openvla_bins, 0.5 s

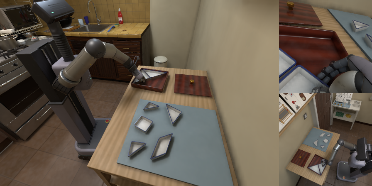R 33 -98 952, 39 43 81, 51 63 -58, 15, tips 13 26 105, 19 54 105, 5 53 105, -9 36 50. Base. Camera 577, -5 -75 -66

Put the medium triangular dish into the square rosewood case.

129 110 106 127 126 125 51 128 129 127 128 128 128 128 128 128 128 127 131 128 128 128
